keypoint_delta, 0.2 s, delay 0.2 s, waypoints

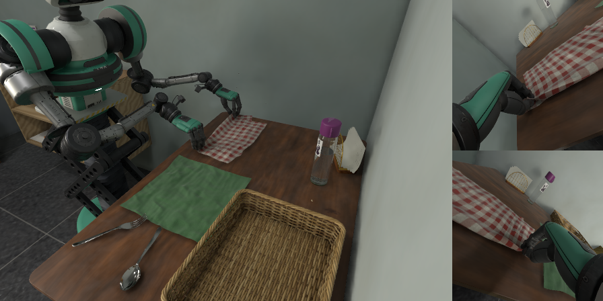R -110 563 893, 28 95 -14, 83 -32 -45, 0, tips 15 43 124, 23 52 126, 6 52 127, -12 47 122, -28 50 109. L 27 564 1150, 27 95 -15, -84 31 45, 0, tips 15 -38 124, 22 -51 126, 3 -50 125, -13 -48 122, -28 -49 109. Base. Camera 589, -1 55 83, 100 2 0

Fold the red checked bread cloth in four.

R500500500484506509516494492t501486501i498513499m499513498r500515500l500513500 L499501500487505508518492491t500509500i499486499m500486500r500485500l500486500 B500501500
